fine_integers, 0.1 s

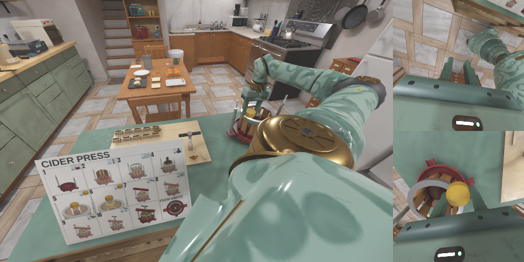R 178 -688 202, 2 3 -100, 74 67 3, 50. L 376 263 351, 0 0 -100, -66 -75 0, 26. Base. Head -58 42. Camera 91 -71 592, 40 -63 -67, -84 -54 0
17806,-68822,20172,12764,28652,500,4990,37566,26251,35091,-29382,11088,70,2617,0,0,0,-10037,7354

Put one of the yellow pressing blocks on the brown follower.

16097,-75027,21632,13251,28403,309,3993,37587,26270,35004,-29379,11087,95,2617,-1,-1,0,-10034,7355
